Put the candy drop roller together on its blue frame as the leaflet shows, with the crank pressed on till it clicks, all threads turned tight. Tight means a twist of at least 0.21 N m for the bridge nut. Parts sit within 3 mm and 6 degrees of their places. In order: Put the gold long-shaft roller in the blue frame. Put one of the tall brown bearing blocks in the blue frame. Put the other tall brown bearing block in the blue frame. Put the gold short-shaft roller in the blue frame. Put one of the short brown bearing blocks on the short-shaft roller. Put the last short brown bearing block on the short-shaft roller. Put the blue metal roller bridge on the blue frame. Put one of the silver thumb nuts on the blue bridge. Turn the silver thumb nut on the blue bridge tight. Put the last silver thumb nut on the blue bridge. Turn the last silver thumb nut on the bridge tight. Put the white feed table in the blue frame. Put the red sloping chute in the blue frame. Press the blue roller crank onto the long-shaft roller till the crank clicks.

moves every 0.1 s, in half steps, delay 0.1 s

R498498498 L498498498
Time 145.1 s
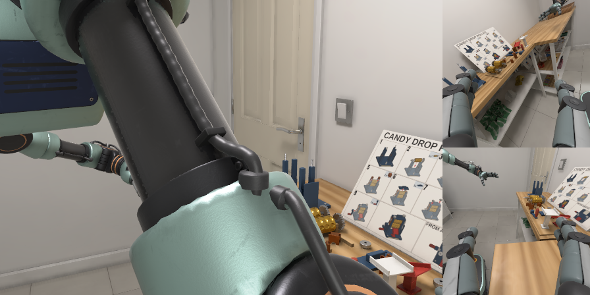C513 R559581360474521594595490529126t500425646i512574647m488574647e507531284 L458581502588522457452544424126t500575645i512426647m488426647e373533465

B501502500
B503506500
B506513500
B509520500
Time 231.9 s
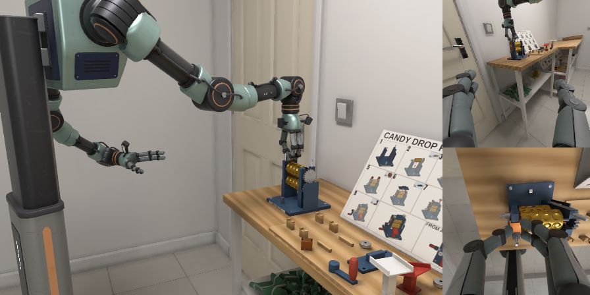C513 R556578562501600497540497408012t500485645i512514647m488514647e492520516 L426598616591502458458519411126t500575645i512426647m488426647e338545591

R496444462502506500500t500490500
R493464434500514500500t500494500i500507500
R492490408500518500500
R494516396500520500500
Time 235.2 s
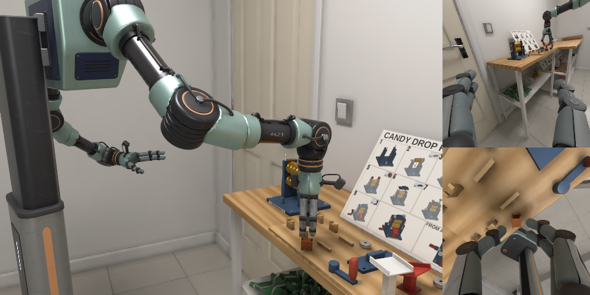C513 R552599471500600500476500403032t500475646i512524647m488524647e483525435 L426598616591502458458519411126t500575645i512426647m488426647e338545591

R496534500
R496528500
R498520500500498500500
R498510500
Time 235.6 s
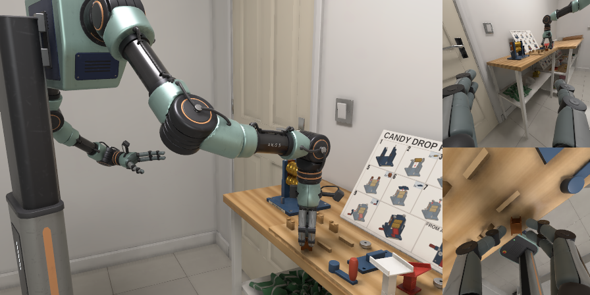C513 R552607471500600500476500403032t500475646i512524647m488524647e481528438 L426598616591502458458519411126t500575645i512426647m488426647e338545591

R498502498500500500500
hold
Rt500505500i500495500m500495500
Rt500506500m500494500
Rt500506500i500494500m500494500
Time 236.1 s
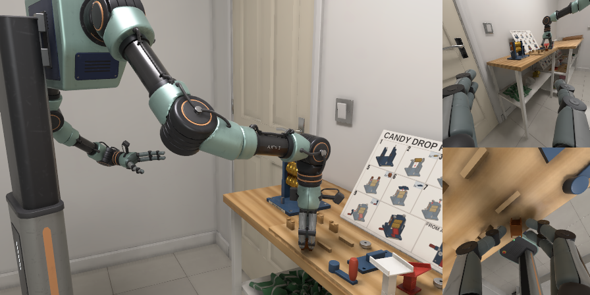C513 R552608471500600501476500403031t500475646i512523647m488524647e481529440 L426598616591502458458519411126t500575645i512426647m488426647e338545591

Rt500506500i500494500m500494500
Rt500505500i500494500m500494500
Rt500504499i500497499m500496499
Rt500511495i500492496m500492496
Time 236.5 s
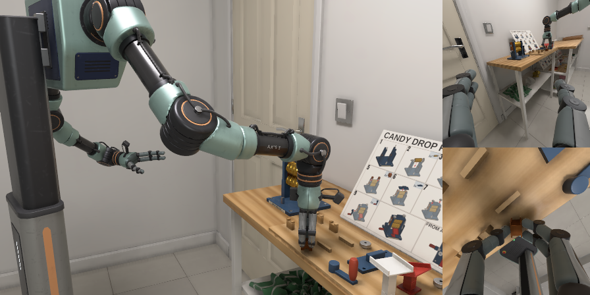C513 R552608471500600500476500403017t500482646i512517647m488517647e481529440 L426598616591502458458519411126t500575645i512426647m488426647e338545591

Rt500518491i500487494m500487494
Rt500515493i500489495m500489495
Rt500516493i500487495m500487495
Rt500518492i500486495m500485495
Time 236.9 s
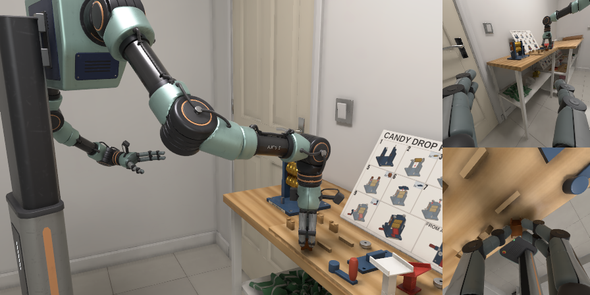C513 R552609470500600500476500403014t500484645i512516646m488516646e481529440 L426598616591502458458519411126t500575645i512426647m488426647e338545591

Ri500485494m500485494
hold
R498494500
R496478504500498500500
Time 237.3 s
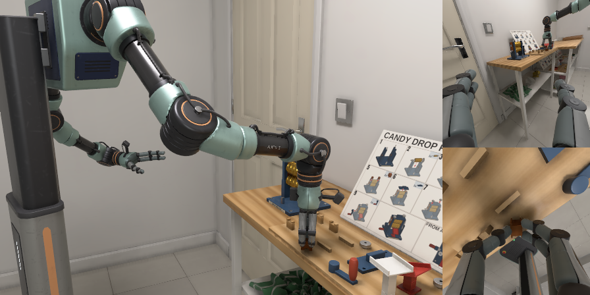C513 R552609471500600500476500403014t500485645i512516646m488516646e481529440 L426598616591502458458519411126t500575645i512426647m488426647e338545591

R494460508500496500500
R491448524500492500500
R484442543500488500500
R479444563498482500500
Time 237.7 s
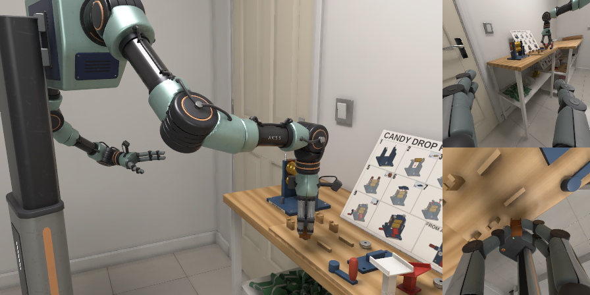C513 R550600474500600500481500402014t500485645i512516646m488516646e482527437 L426598616591502458458519411126t500575645i512426647m488426647e339545591

R475446577498476500500
R479448585500474500500
R484450589500474500500
R496452590498476500500
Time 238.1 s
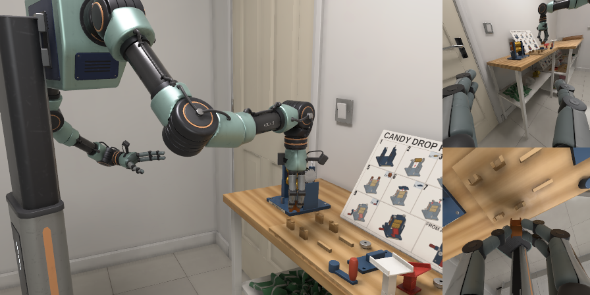C513 R546589491500600499498499400014t500485645i512516646m488516646e482530442 L426598616591502458458519411126t500575645i512426647m488426647e339545591

R510454588498476500500
R522456587498476502500
R532458587498478500500
R539460584498478500500
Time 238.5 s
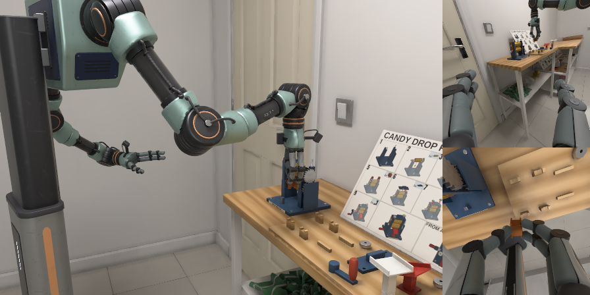C513 R549579511500600498516498401014t500485645i512516646m488515646e485537463 L426598616591502458458519411126t500575645i512426647m488426647e338545591

R543462580500480500500
R545464578500480498500
R545468572500482498500
R541476564500484498500
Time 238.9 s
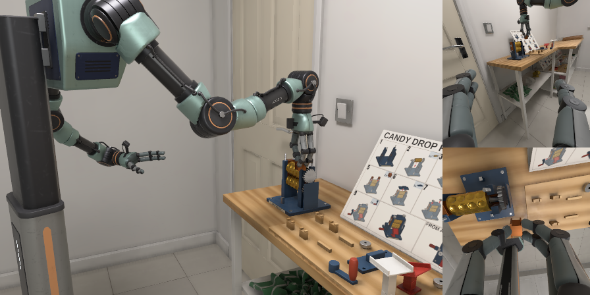C513 R558573527500600497529498404014t500485645i512516646m488515646e492533486 L426598616591502458458519411126t500575645i512426647m488426647e338545591

R532490553500486498500
R521506535500492498500
R511516518500496498500
R504512506
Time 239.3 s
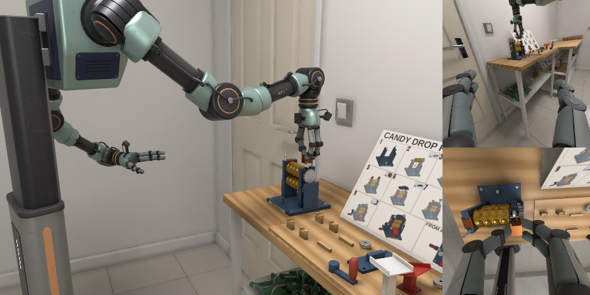C513 R565572539501600497539497408014t500485645i512516646m488515646e497524499 L426598616591502458458519411126t500575645i512426647m488426647e338545590

hold
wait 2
R498498498
hold
hold
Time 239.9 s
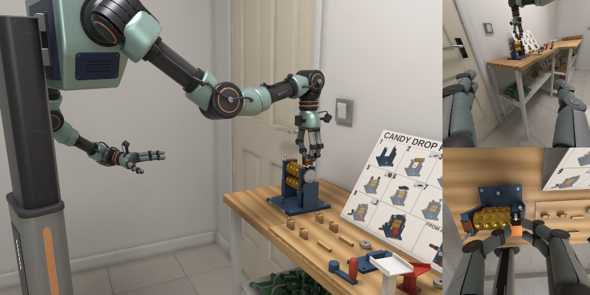C513 R566573540501600497540497408014t500485645i512516646m488515646e497524500 L426598616591502458458519411126t500575645i512426647m488426647e338545590

R498498496
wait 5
R498500498
R498504498
R498508498
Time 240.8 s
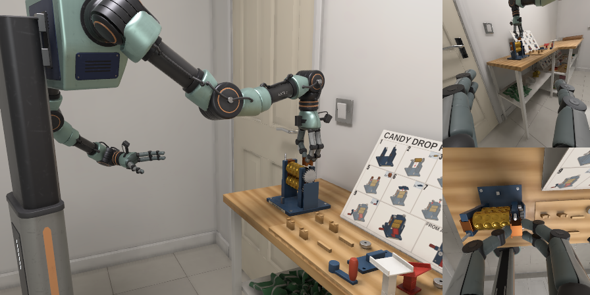C513 R566573539501600497540497408014t500485645i512516646m488515646e497524500 L426598616591502458458519411126t500575645i512426647m488426647e338545590

R498508498
R498508498
R498506498
R498508498
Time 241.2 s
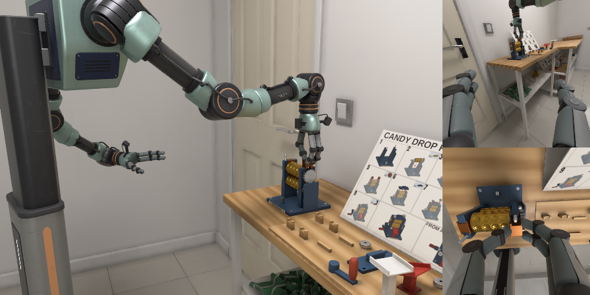C513 R566575540501600497540497408014t500485645i512516646m488515646e497524500 L426598616591502458458519411126t500575645i512426647m488426647e338545590

R500508498
R500506498
R498506498
R498506498500500500500
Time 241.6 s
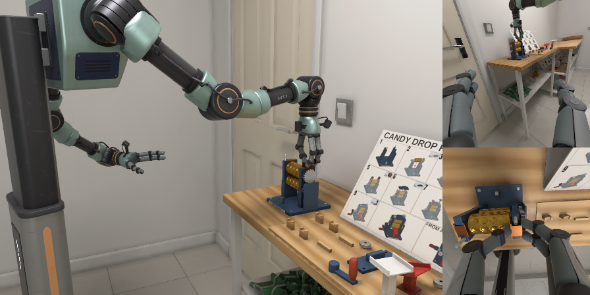C513 R566577540501600497540497408014t500485645i512516646m488515646e497524500 L426598616591502458458519411126t500575645i512426647m488426647e338545590

R498508498
R500504498
hold
hold
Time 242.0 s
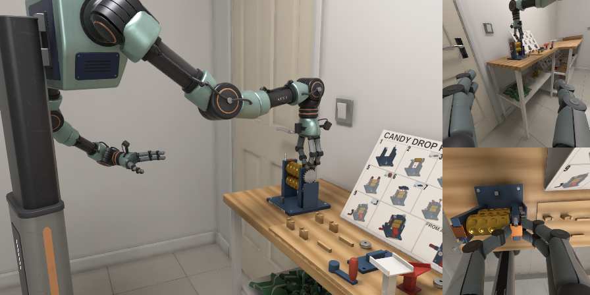C513 R566579540501600497540497408014t500485645i512516646m488516646e497524501 L426598616591502458458519411126t500575645i512426647m488426647e338545591

hold
R500498498
hold
hold
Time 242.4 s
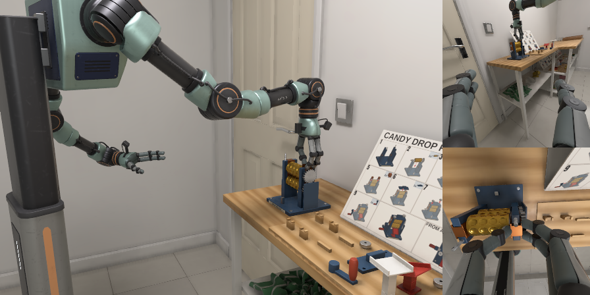C513 R566579540501600497540497408014t500485645i512516646m488516646e497524501 L426598616591502458458519411126t500575645i512426647m488426647e338545591

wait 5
Rt500512495i500490497m500489496
Rt500504499i500497499m500497499
Rt500499500i500501500m500501500
Rt500498500i500502500m500502500
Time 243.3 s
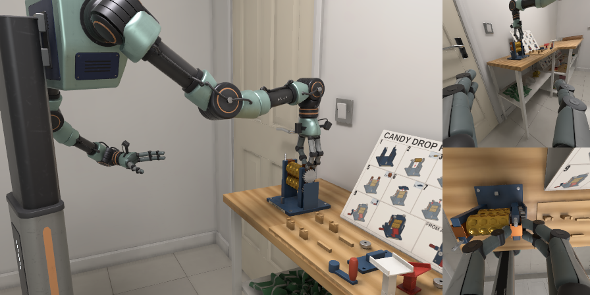C513 R566579540501600497540497408015t500484645i512516646m488516646e497524501 L426598616591502458458519411126t500575645i512426647m488426647e338545590

Rt500497500i500503500m500503500
Rt500497500m500503500
hold
Rt500497500
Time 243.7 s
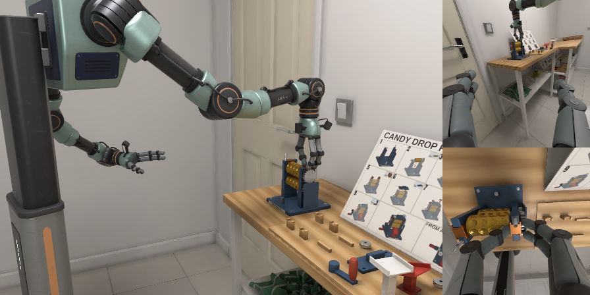C513 R566579540501600497540497408021t500481645i512519646m488519647e497524501 L426598616591502458458519411126t500575645i512426647m488426647e338545591

R496496498
R496486498
R498478498
R500484498i500501500
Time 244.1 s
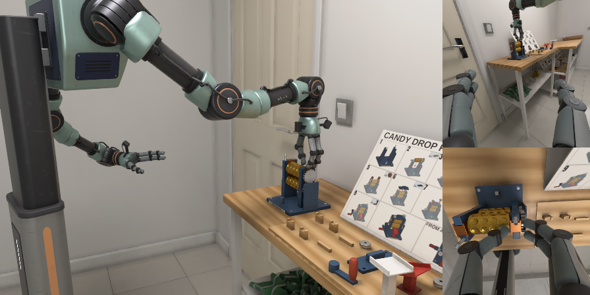C513 R566577540501600497540497408024t500479645i512520646m488520647e497524501 L426598616591502458458519411126t500575645i512426647m488426647e338545590

hold
Rm500501500
R498498498t500504501i500495500m500495500
Ri500495500
Rt500504500m500495500
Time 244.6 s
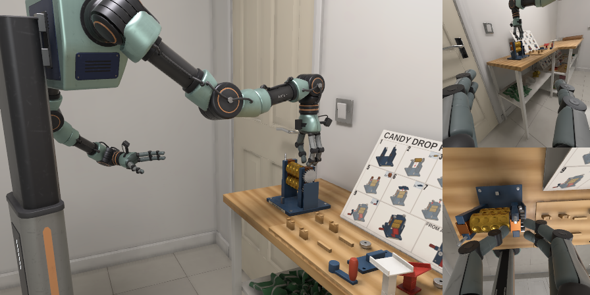C513 R566576540501600497540497408023t500479645i512520647m488520647e497524501 L426598616591502458458519411126t500575645i512426647m488426647e338545590

Rt500503499i500498499m500497499
Rt500510496i500493497m500492497
Rt500503499i500498499m500497499
Rt500507498i500495499m500495499
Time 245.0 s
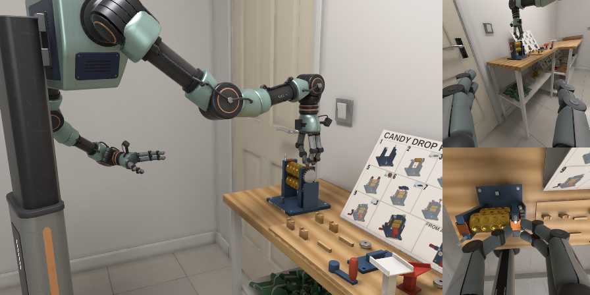C513 R566576539501600497540497408008t500487644i512513645m488512645e497524500 L426598616591502458458519411126t500575645i512426647m488426647e338545591

Rt500509497i500493498m500493498
R498500498t500498501i500502501m500501501
R498512498t500493503i500504502m500505502
R498522498
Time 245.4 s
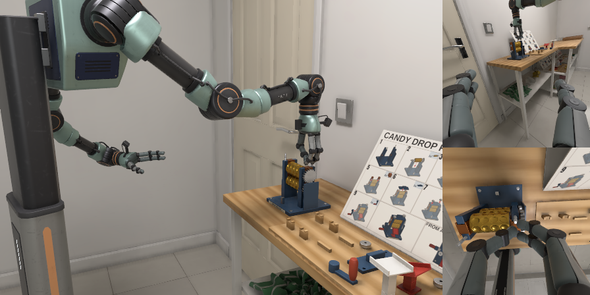C513 R566576540501600497540497408001t500491643i512510645m488509645e497524500 L426598616591502458458519411126t500575645i512426647m488426647e338545591

R498516498
R498500496
R500484490
R503470480502500500500t500493501i500506500m500505500
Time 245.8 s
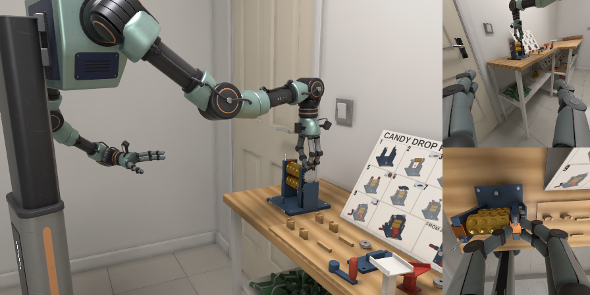C513 R566578539501600497540497408012t500485645i512514646m488514647e497524500 L426598616591502458458519411126t500575645i512426647m488426647e338545591

R508478456504500496500t500491500i500508500m500508500
R509498430504500492500t500493500
R512514407504500492500
R516522397506500490500
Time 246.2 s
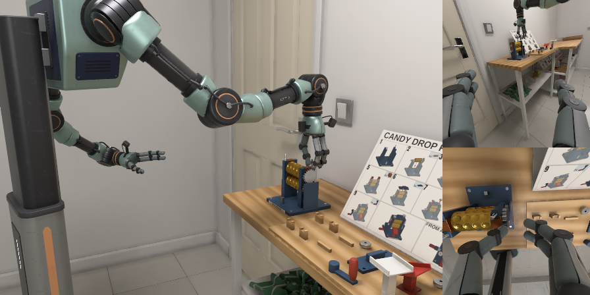C513 R568576528505600499539497408027t500477646i512521646m488521647e496527492 L426598616591502458458519411126t500575645i512426647m488426647e338545590

R520528391506500490500
R520528389506500490500
R518526393508500490500
R516526393506500490500
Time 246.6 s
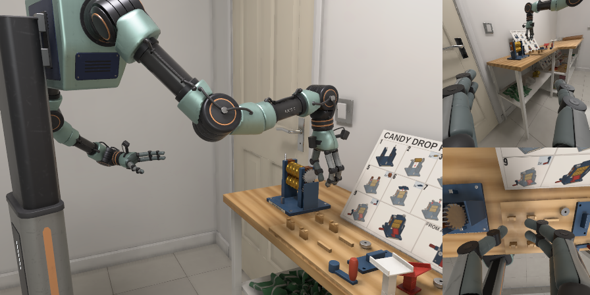C513 R573582505513599503539498408028t500477646i512522646m488522647e495530470 L426598616591502458458519411126t500575645i512426647m488426647e338545591

R518526391506502490500
R518526395506502488500
R518526391506500488500
R516526395506500490500
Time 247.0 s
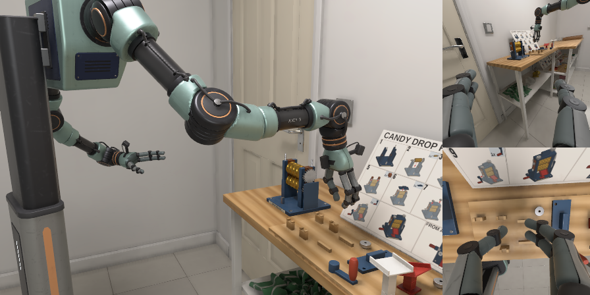C513 R577587485520598507538499408028t500477646i512522646m488522647e492526450 L426598616591502458458519411126t500575645i512426647m488426647e338545591

R518526393506500490500
R516526397506500488500
R514522411506500490500
R511520425504502492500
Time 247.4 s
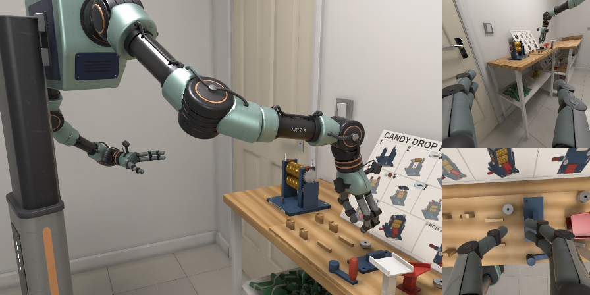C513 R582594460528595512539500408028t500477646i512522646m488522647e490520438 L426598616591502458458519411126t500575645i512426647m488426647e338545591

R510522454502502494500
R507524474
R504514492
hold
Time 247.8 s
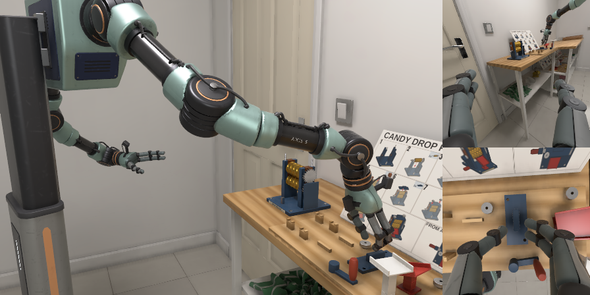C513 R585599451531594513538501407028t500477646i512522646m488522647e491519437 L426598616591502458458519411126t500575645i512426647m488426647e339545591

hold
hold
hold
hold
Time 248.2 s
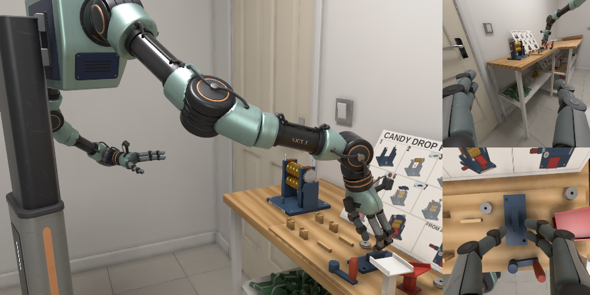C513 R585599451531594513538500407028t500477646i512522646m488522647e491519438 L426598616591502458458519411126t500575645i512426647m488426647e338545591

hold
R498496502
hold
hold
R498500500
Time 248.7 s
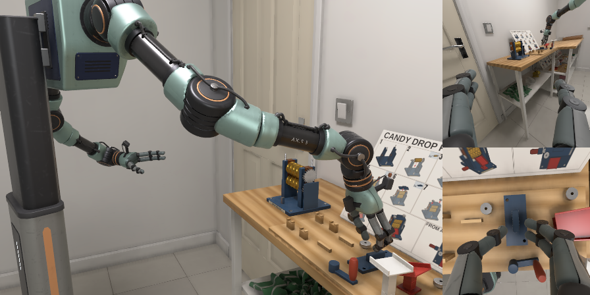C513 R585599451531594513538500407028t500477646i512522646m488522647e491519438 L426598616591502458458519411126t500575645i512426647m488426647e339545591

R502510502502500498500
R506524504
R510532506
R510532508
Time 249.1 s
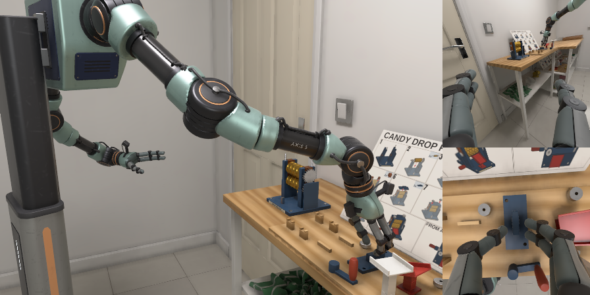C513 R586603451532594514538501407028t500477646i512522646m488522647e492520441 L426598616591502458458519411126t500575645i512426647m488426647e338545591

R508526506
R504518504
R500508500
hold
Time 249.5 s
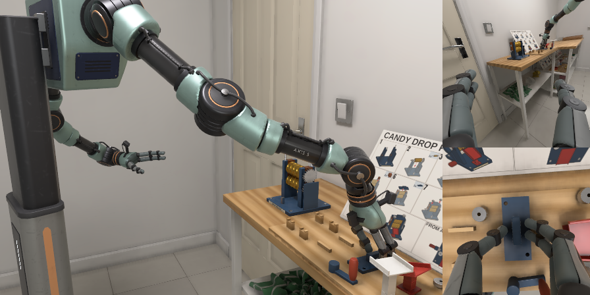C513 R588609453532594514538501407028t500477646i512522646m488522647e497521450 L426598616591502458458519411126t500575645i512426647m488426647e338545591

hold
R498500500t500505500i500496500m500496500
Ri500495500
Rt500506500m500496500
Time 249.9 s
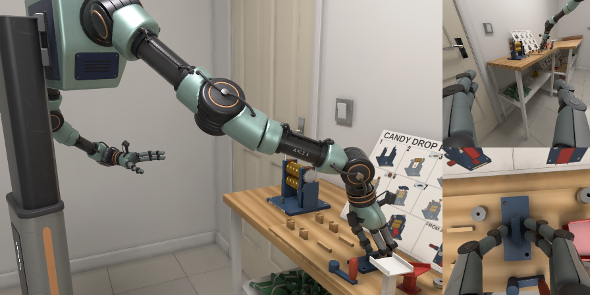C513 R588609452532594513538500407027t500477646i512521646m488521646e497521451 L426598616591502458458519411126t500575645i512426647m488426647e338545591

Rt500506500i500495500m500496500
Rt500505500i500495500m500496500
Rt500505500i500495500m500496500
Rt500500499i500495500m500496500
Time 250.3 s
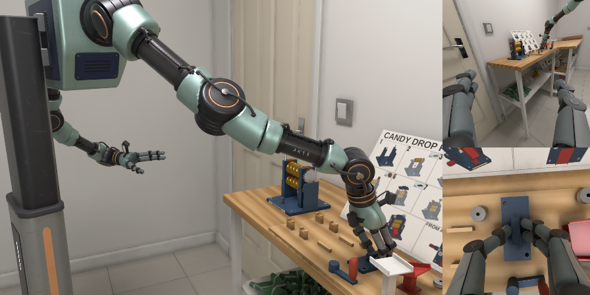C513 R588609452532594513538500407014t500485646i512515647m488517646e497521451 L426598616591502458458519411126t500575645i512426647m488426647e338545591

Ri500499500m500496500
Rm500496501
hold
Rm500499500
Rt500512495i500490496m500492496
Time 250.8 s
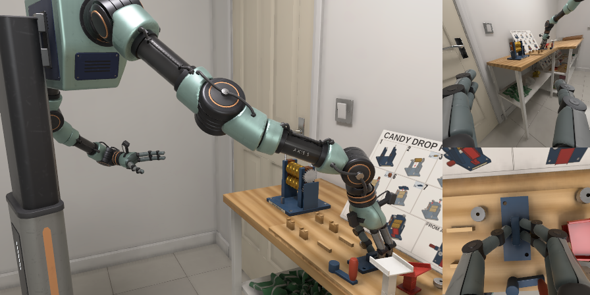C513 R588609452532594513538500407013t500484645i512514647m488513647e497521451 L426598616591502458458519411126t500575645i512426647m488426647e339545591

Rt500524489i500481492m500483492
Rt500530482i500475487m500476488
Rt500529483
hold
Rt500525486i500478489m500479490
Rt500524487i500479490m500480491
Rt500520490i500481492m500483493
R498494500500498498500t500525486i500478489m500479490
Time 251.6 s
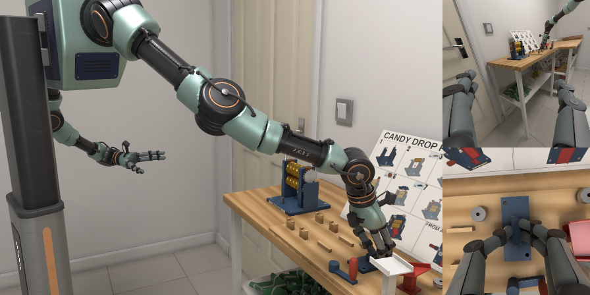C513 R588609452532594513538500407008t500487644i512512646m488512646e497521451 L426598616591502458458519411126t500575645i512426647m488426647e338545591

R496476504t500527484i500476488m500477489
R496454512502496500500t500525486i500478489m500479490
R489440532502488500500i500477489
R478436555500480500500t500527485i500476488m500477489
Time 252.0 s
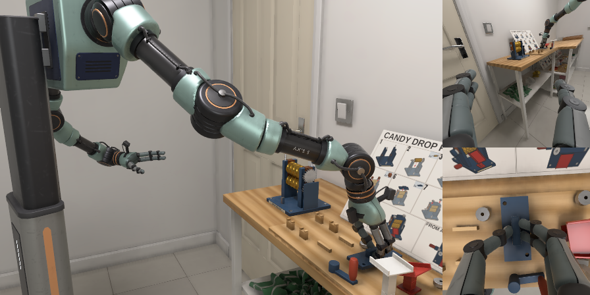C513 R588605454532594514539500408008t500487644i512512646m488512646e495522446 L426598616591502458458519411126t500575645i512426647m488426647e338545591

R471440577500474500500
R472446591500470498500
R470450599502468500500
R468452599502466500500
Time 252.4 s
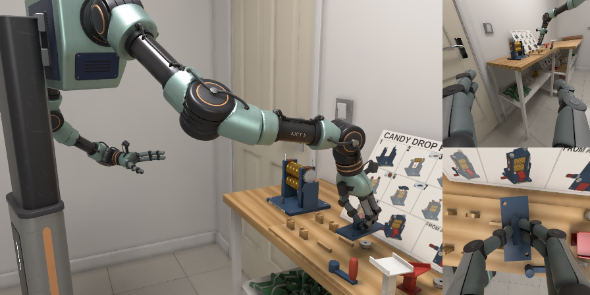C513 R583593469529594519555500417007t500487644i512512646m488512646e490521439 L426598615591502458458519411126t500575645i512426647m488426647e338545591

R470454597500466500500t500526486i500477489m500478489
R470454595500468500500
R472456589500470500500
R473462577500474500500
